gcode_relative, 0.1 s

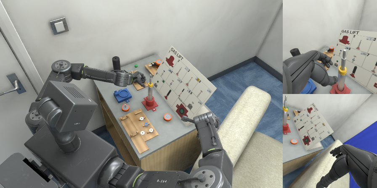R 466 -325 1047, 0 0 -100, 100 0 0, 81, tips 13 -10 103, 18 89 104, 3 90 105, -11 90 102, -24 88 86. L 624 90 947, 35 -48 -81, -82 -58 -1, 34, tips 13 -16 105, 20 -63 105, 6 -63 105, -8 -34 56, -18 -33 49. Base. Camera -88 -389 1865, 53 37 -77, 56 -83 -1

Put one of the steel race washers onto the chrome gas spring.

T2 G91 G1 X0.0 Y0.0 Z0.0 A0.0 B0.0 C0.0 S33.5
